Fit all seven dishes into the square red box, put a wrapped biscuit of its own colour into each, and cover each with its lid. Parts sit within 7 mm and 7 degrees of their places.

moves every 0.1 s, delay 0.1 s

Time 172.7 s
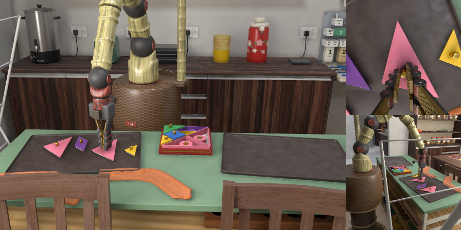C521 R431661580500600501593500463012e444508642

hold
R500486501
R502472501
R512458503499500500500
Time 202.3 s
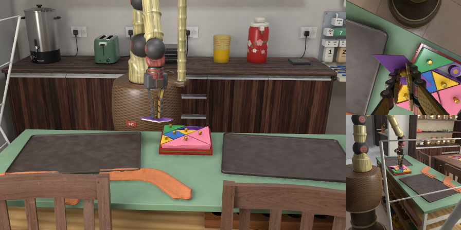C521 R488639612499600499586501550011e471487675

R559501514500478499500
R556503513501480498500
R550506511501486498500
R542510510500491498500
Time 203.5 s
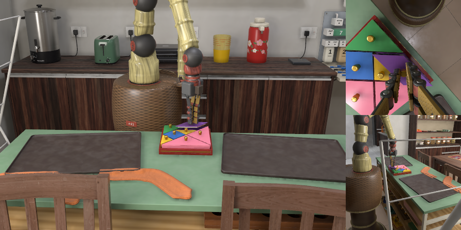C521 R521649619501600500567500574011e489494670

R499502503
R498506503
R499507502
R501506499
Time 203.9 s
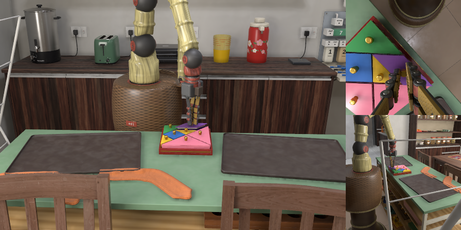C521 R521652620500600500567500574011e490495669

R501505500
R500504501
R499502502
hold
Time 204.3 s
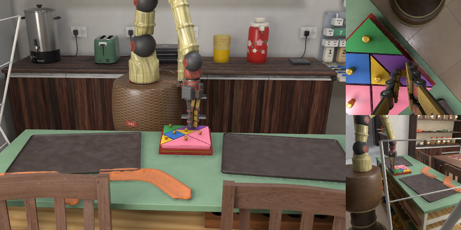C521 R521654619500600500567500574011e491496667

hold
R499499501500500500511
hold
hold
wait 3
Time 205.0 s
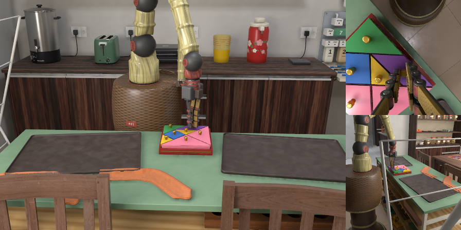C521 R521654620500600500567500574014e490497667

R500499501
hold
R500491501499500500540
R499479501499500500540
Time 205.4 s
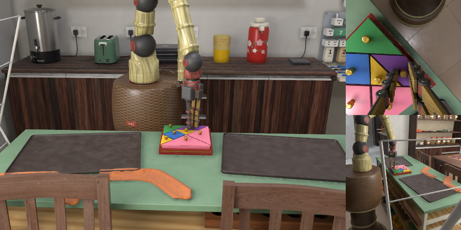C521 R521653620500600500567500574026e490496668

R497466500500500500540
R493459499501501500540
R488457497501501500540
R483459494500500500540
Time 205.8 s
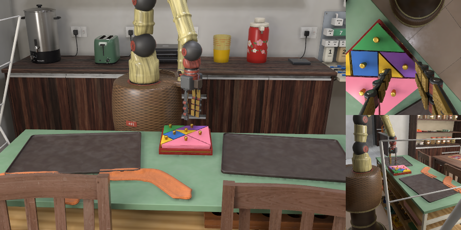C521 R519638619501600500568500574059e483489677

R477463492500500500540
R473467490500500501540
R472471490501500501540
R476475491500500501540
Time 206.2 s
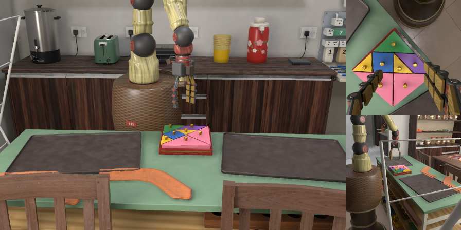C521 R508625615501600500568500574094e475483683

R481481493500500501538
R486486496
R491491498
hold
